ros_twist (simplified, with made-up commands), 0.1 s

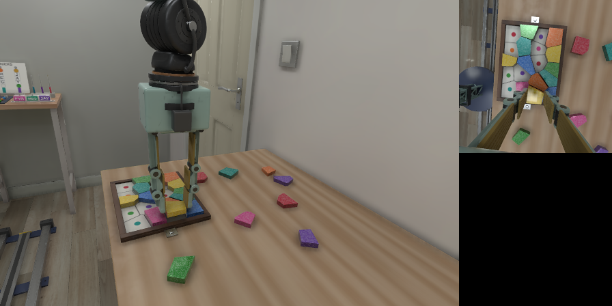R 608 186 55, 0 0 -100, 100 -4 0, 45. Camera 470 -276 356, 47 81 -37, 88 -48 7

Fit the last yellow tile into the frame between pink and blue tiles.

twist: {linear: {x: 0.001, y: 0.001, z: -0.030}, angular: {x: 0.00, y: 0.00, z: 0.00}}
gripper: {position: 0.042}
